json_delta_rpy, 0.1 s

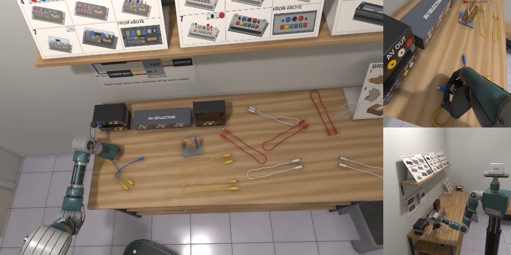R 281 -571 49, 41 -8 -91, -88 -28 -38, 0, tips 18 35 106, 19 56 108, 7 45 63, -10 42 56, -22 42 51. Base. Camera -389 -351 1276, 24 -35 -91, -92 -37 -10

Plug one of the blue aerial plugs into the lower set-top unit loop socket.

{"arm": {"position": {"x": 8.8, "y": 0.5, "z": -2.4}, "rotation": {"roll": 0.3, "pitch": -0.8, "yaw": 1.5}}}
